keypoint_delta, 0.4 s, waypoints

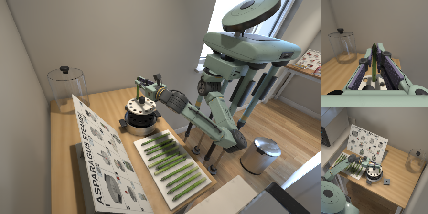R -62 337 652, -69 7 72, 72 -2 69, 10. Base. Camera 1423, 7 59 81, 99 -12 0

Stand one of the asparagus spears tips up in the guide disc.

R500535500503500503497501497 B500500500
